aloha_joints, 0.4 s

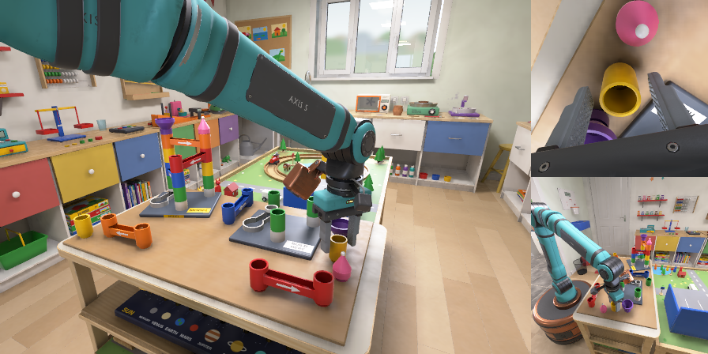R joints 0 6 109 0 65 -70, 688 4 814, 0 0 -100, -94 34 0, 56. Camera 221 -291 1151, 63 71 -33, 75 -67 -2
[-0.006, 0.105, 1.895, 0.004, 1.141, -1.218, 0.51]

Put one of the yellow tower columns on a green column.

[-0.007, 0.116, 1.920, 0.001, 1.103, -1.215, 0.51]
